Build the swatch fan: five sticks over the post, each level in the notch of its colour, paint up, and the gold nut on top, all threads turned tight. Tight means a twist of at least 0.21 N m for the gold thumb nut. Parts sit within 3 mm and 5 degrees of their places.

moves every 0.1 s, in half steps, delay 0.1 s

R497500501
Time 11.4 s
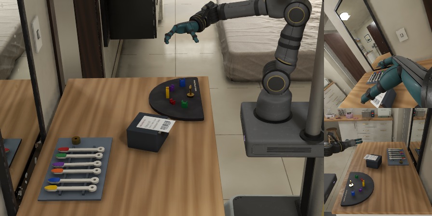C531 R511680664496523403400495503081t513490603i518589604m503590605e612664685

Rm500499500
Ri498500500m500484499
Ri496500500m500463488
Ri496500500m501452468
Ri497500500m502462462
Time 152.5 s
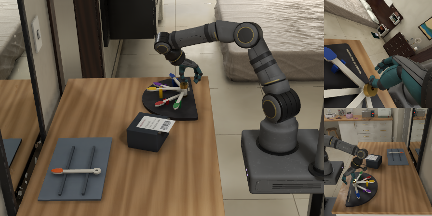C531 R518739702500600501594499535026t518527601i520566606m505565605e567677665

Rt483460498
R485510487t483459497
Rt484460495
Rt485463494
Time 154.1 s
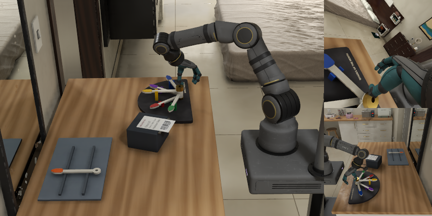C531 R517740701500600500593500536040t510513601i520565605m505565605e566678665

Rt497490500
Rt498491500
Rt499491500
hold
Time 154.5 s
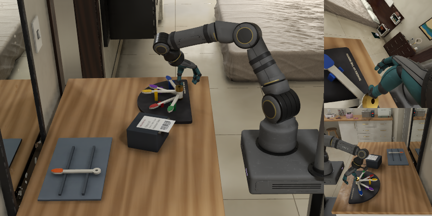C531 R517740701500600500593500536042t510511601i520565605m505565605e566678665

Rt500492500
Rt500493500
Rt500494500
Rt500495500
Rt500497500
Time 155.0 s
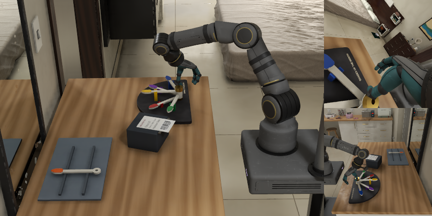C531 R517740700500600500593500536045t512507601i520565605m505565605e566678665

hold
Rt500499500
Rt500500501
Rt500501501
hold
Rt500502500
Rt500500501i500502500m500502500
R501496503t500502502
R503488505499500502500
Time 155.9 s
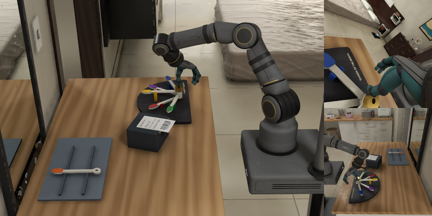C531 R517740700500600500593500537045t512509603i520566605m505567605e566678665

R502478507
R503468505499498502500
R501466503500474500500
R499468497500442500500
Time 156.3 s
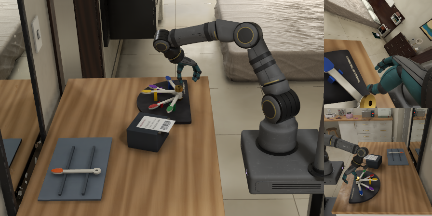C531 R517736701499600500592501540044t512511604i520567605m505567605e568676664

R492478491500404500500
R486488485500378500500e571446430
R479496481502362501500e577448411
R476500476502356501500
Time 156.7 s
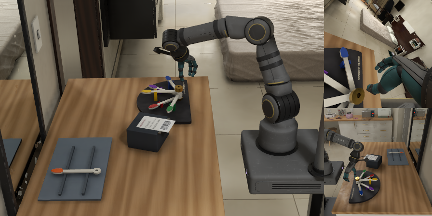C531 R514733699499600499537501593044t512511604i520567605m505567605e578667652

R473500473502358501500
R473500473500364500500
R476498478500380500500
R478496484501398503500
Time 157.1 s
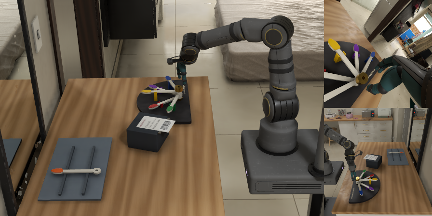C531 R511733694501600499466501594044t512511604i520567605m505567605e587663633

R483496488501416503500
R486498491501426503500
R489498494500432500500
R491500495500434500500
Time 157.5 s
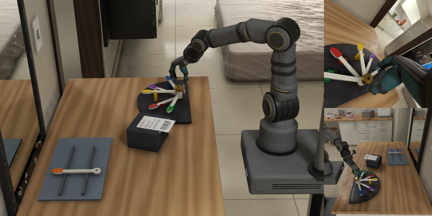C531 R508733692500600500426500567044t512511604i520567605m505567605e589663631

R493500496500430500500
R495500496500424500500
R496500499500406500500
R498500499500388500500
